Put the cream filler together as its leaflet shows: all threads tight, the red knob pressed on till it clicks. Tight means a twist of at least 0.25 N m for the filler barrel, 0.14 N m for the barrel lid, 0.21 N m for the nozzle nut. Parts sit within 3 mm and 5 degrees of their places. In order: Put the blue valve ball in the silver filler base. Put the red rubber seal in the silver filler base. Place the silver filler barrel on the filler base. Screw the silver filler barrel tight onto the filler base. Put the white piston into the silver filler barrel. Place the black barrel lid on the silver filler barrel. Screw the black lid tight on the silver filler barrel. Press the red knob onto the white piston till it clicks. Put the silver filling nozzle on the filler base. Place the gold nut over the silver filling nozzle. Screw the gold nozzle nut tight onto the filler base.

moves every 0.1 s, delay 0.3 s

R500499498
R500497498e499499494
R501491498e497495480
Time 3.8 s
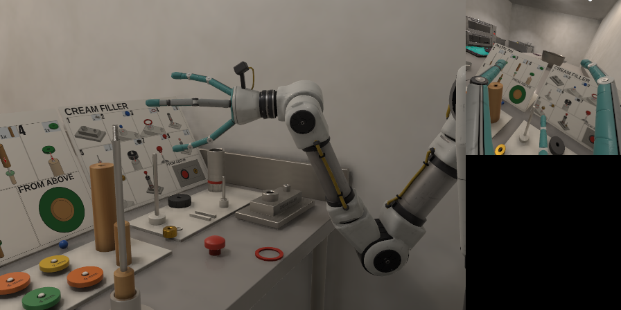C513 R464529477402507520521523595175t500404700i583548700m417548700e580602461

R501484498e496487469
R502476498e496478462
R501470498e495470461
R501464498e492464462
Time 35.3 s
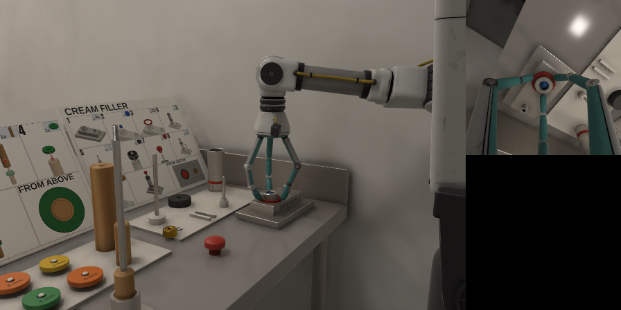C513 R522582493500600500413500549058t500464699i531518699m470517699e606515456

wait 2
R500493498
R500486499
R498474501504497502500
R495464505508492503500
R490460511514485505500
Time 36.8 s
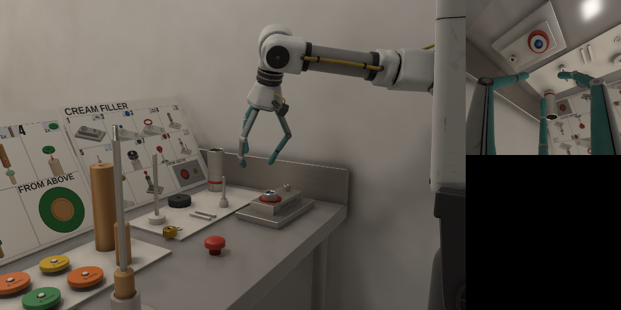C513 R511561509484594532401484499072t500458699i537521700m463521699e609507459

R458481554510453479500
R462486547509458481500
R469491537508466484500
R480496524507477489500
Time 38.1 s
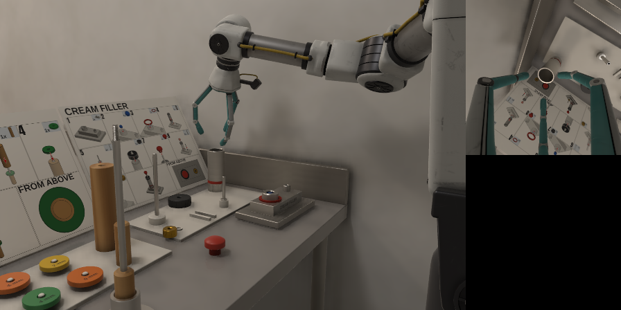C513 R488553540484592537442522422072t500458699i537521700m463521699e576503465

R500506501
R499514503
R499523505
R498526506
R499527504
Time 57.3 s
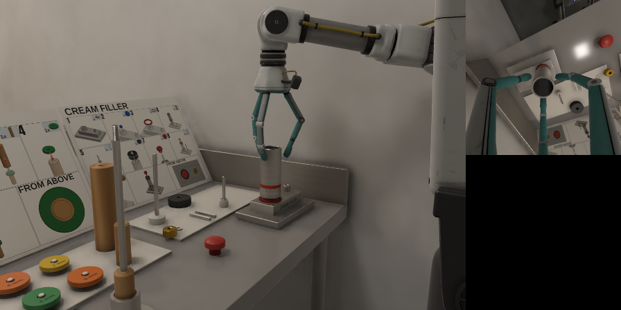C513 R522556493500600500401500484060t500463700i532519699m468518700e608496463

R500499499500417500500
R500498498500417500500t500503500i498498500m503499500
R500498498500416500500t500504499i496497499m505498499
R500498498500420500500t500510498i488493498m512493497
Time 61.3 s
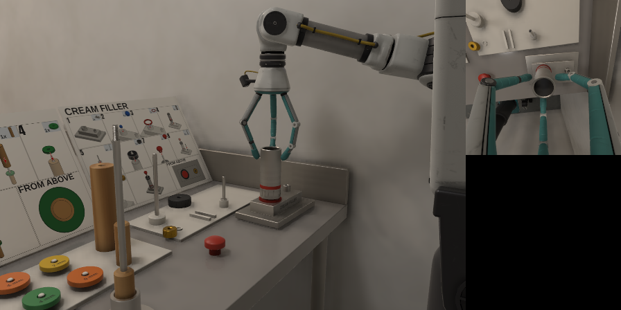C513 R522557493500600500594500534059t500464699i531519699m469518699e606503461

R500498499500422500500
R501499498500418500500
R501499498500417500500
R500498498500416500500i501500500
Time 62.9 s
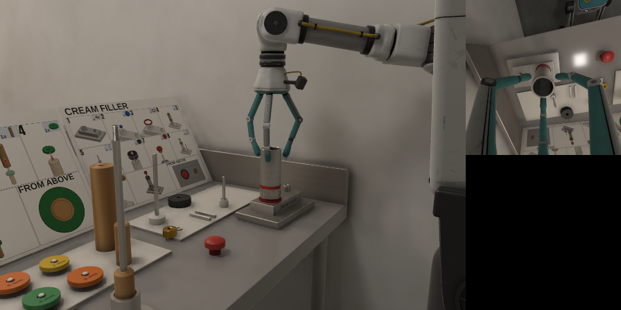C513 R522557493500600500412500452061t500463699i532518700m468518700e608496463

R500498499500417500500t500503500i497499500m503499500
R500499498501417500500t500504499i495497499m505497499
R500499498501420500500t500510498i487493497m513493497
R500499498501440500500t500503500i497498500m503498500
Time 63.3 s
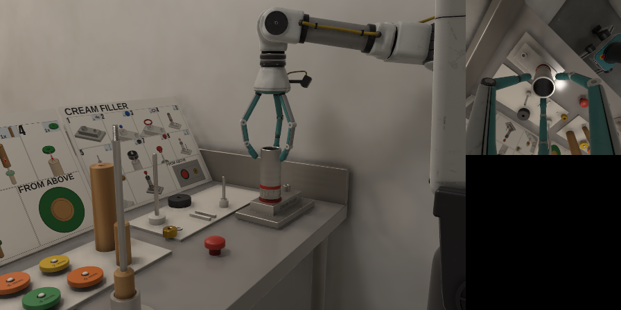C513 R522557493500600500472500404061t500463699i532518700m468518700e608495463

R500498498500467500500t500503501i502501501m503499501
R500498499500508500500t500503500i496495500m505498500
R500499499500543500500t500512497i483490495m516491495
R501499499500567500500t500520494i473485491m526485491e501500500
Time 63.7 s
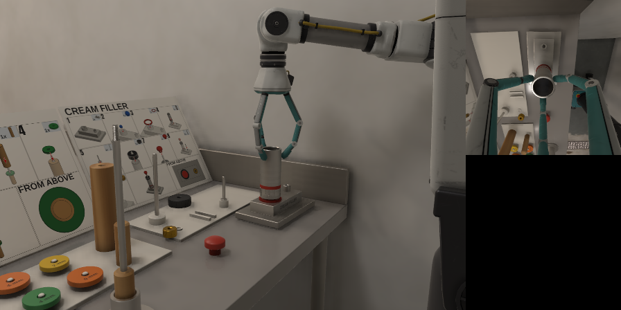C513 R522557493500600500547500412047t500469699i526516699m474514699e608494463

R500499499500578500500t500520494i472486490m526483490
R500498498500582500500i473487491
R500498498500583500500t500518495
R500498498501583500500
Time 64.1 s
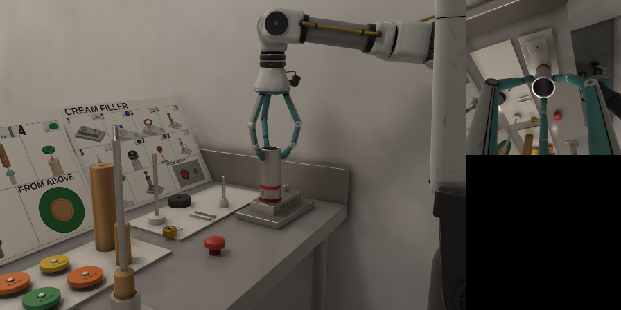C513 R522557493500600500498500400043t500473698i525513699m477515699e608494463

R500498498501583500500i473487491m525483491
R500498498501584500500
R500498498500584501500
R500498498500584501500
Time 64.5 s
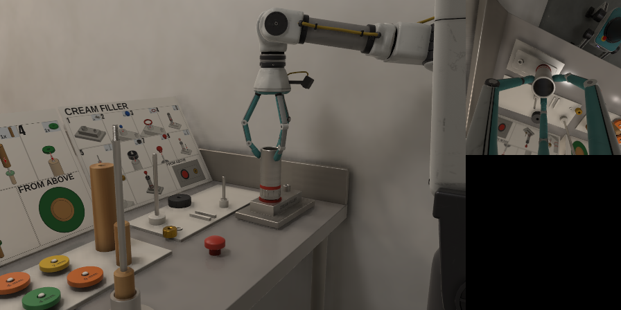C513 R522557493500600500429500430043t500473698i525513699m477514699e608495463

R500498498500584501500
R500498498500584500500
R500498498500584500500
R500498498500584500500i473488491m525483490
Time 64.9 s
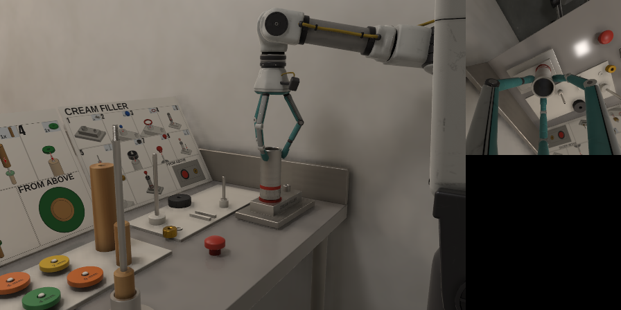C513 R522557493500600500401500512042t500472698i524514699m476514699e608496463

R500498498501584500500
R500498498501584500500e499504499
R500498498501584500500
R500498498500584501500
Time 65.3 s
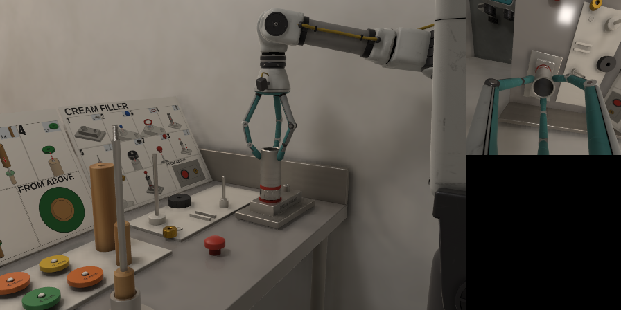C513 R522557493500600500458500591042t500472698i524514699m476513699e607499462

R500498499500584501500
R500498499500584501500
R500498498500580500500t500514496i481490494m520487493
R500498498500560500500t500505499i493497498m507496498
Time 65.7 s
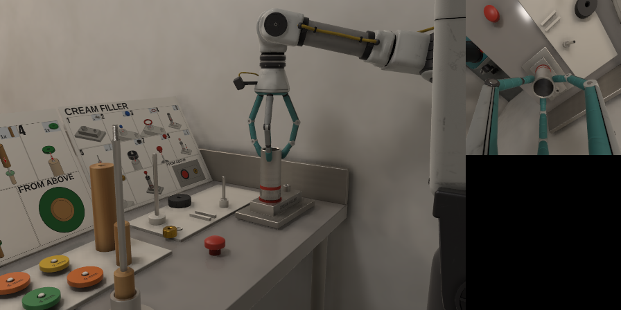C513 R522557493500600500534500594042t500473698i523514699m476513699e607500462

R500498498500536500500t500499500i501500500m499500500
Rt500499500i501501500m499500500
Rt500498500i501501500m499500500
Rt500498500i501501500m498500500
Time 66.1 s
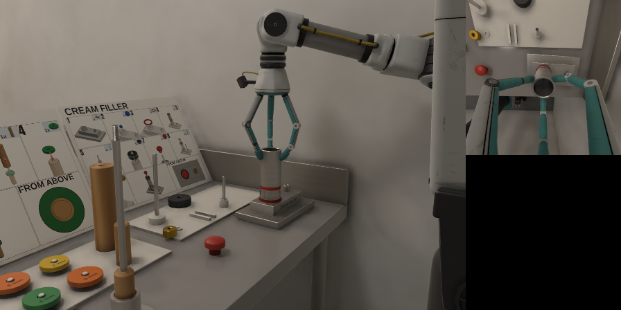C513 R522557493500600500590500543044t500472698i524515699m475514699e606503461

Rt500494500i505503500m495503500
Ri505503500m495503500
Rt500496501
R500499499500497500500t500498501i502501500
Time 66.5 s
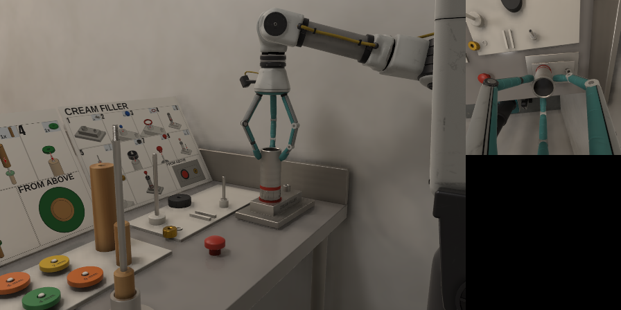C513 R522557493500600500594500535051t500468698i527516699m472515699e606503461

R500499499500477500500
R500498498500455500500
R501498498501436500500
R501498498501428500500
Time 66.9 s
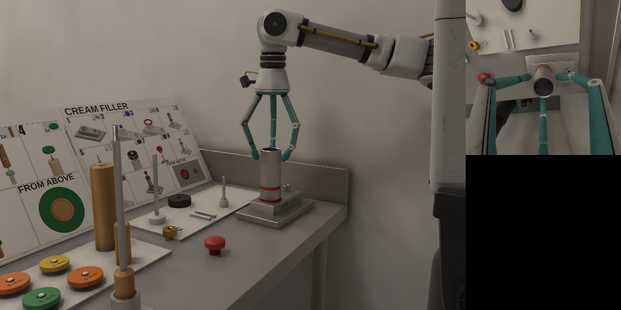C513 R522557493500600500592500539060t500464699i531519699m468518699e606503461

R501498499500424500500
R500499499500423499500
R500499499500423499500
R500499498500423500500
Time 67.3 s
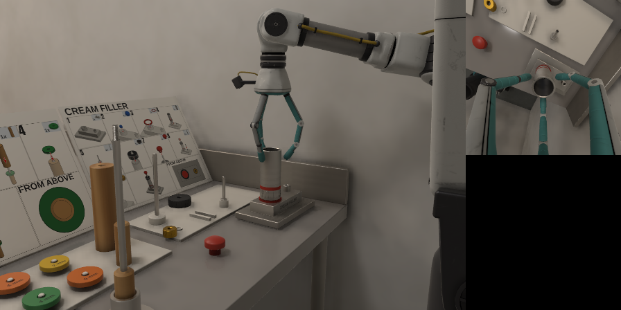C513 R522557493500600501544500590060t500463699i531519699m468518699e607501462

R500498498500422500500
R500498498500422500500
R500498499500422500500
R500498499500423500500
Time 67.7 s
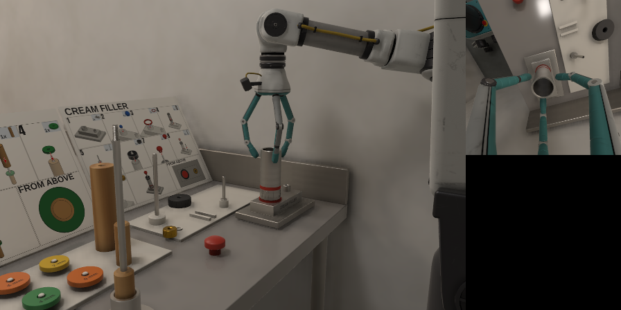C513 R522557493500600500473500596060t500463699i531519699m468518699e607499462

R500498499500423499500
R500499498500422499500
R500499498500422499500
R500498498500422500500
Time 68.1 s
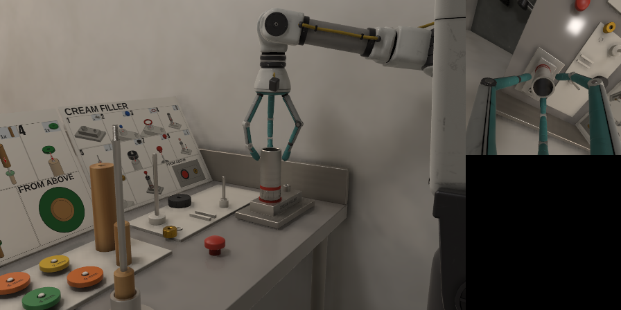C513 R522557493500600500411500545060t500463699i531519699m468518699e608497463

R501498498500423500500
R501498498500423500500
R500499498500423500500
R500499499500422500500
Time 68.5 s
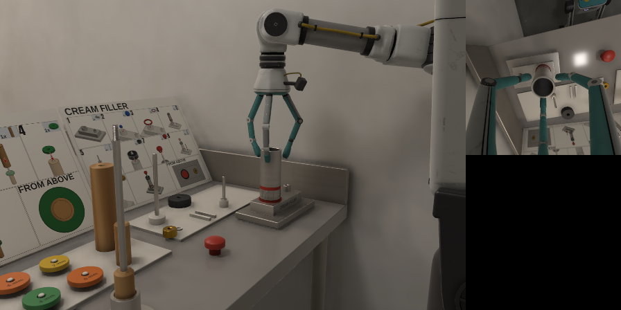C513 R522557493500600500411500455060t500463699i531519699m468518699e608496463

R500499499500422500500
R500498499500422500500
R500498498500422500500e502493501
R500498498501423500500t500502500i499499500m502499500
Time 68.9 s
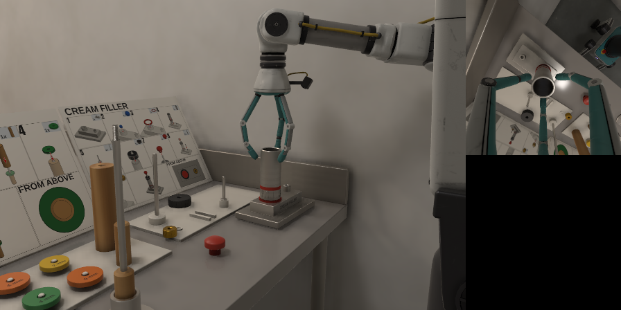C513 R522557493500600500463500407060t500463699i531519699m468518699e608495463

R500499498501423500500t500503500i497497500m504498500
R500498498501426500500t500509498i489493498m512494498
R501499498500444500500t500504500i497498500m503499500
R501498499500470500500t500504501i497499501m503498501
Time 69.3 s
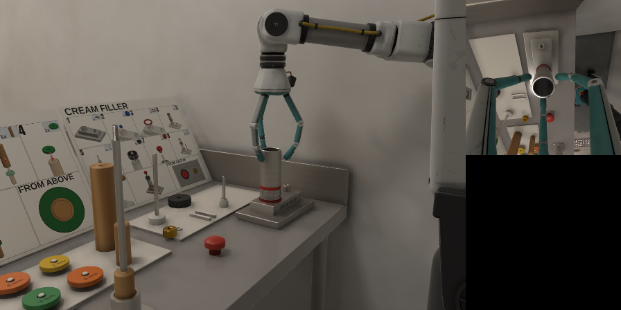C513 R522557493500600500544500410058t500465699i531518699m469517699e608493463

R500498499500509500500t500501500i498498500m503499500
R500499499500542500500t500510497i486492496m514492496
R500499498500565500500t500518494i477486492m524486491
R500499499500576500500t500520494i473486491m526483490
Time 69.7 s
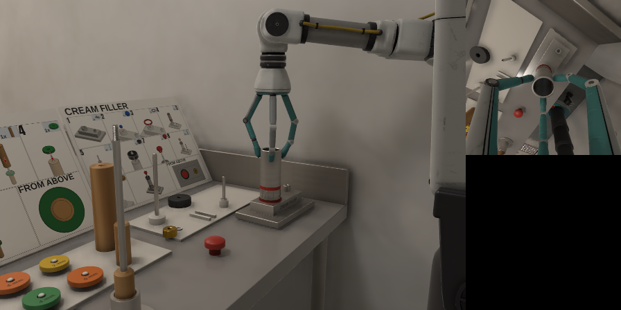C513 R522557493500600500585500447047t500470700i526516699m474514699e609492464

R500498498500580500500m525483491
R500498498500581500500t500518495i473487491
R500498498501582500500m525483491
R500498498501582500500m525483491
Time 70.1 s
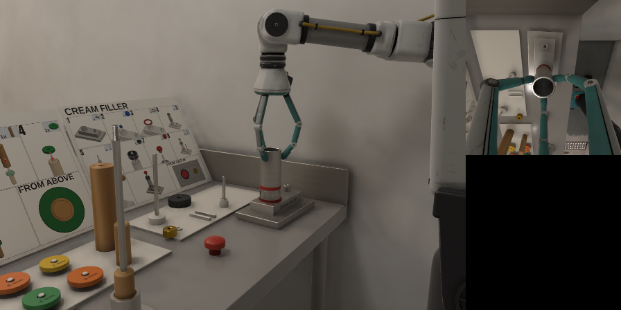C513 R522557493500600500536500407043t500473698i525514698m477515698e609493463

R500498498500582500500
R500498498500582501500
R500498498500582501500e502501499
R500498498500582500500
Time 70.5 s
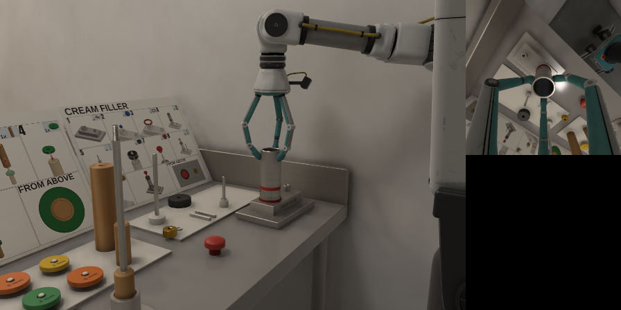C513 R522558493500600500442501419043t500472698i524514698m476514698e608495463

R500498498500582500500i473488491m525483491
R500498498500582500500
R500498498501582500500
R500498498501578500500
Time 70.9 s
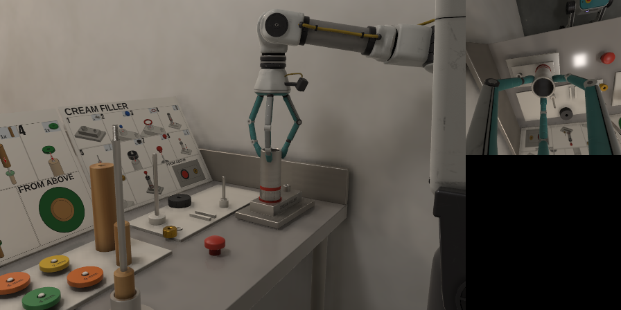C513 R522558493500600500402500482043t500472698i524514698m476514699e608496463

R500498499500557500500
R500498499500534500500
hold
hold
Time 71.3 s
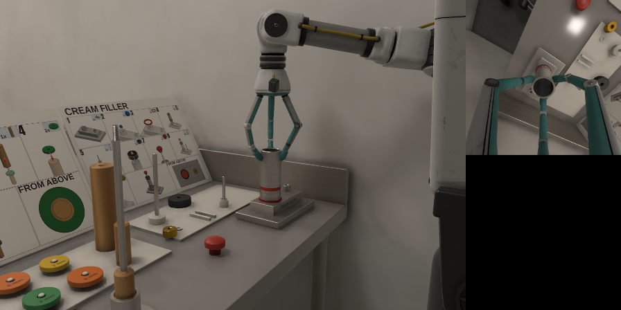C513 R522558493500600500422500562043t500472698i523514698m476514699e608497463

hold
hold
R500498498500507500500
R500498498500514500500
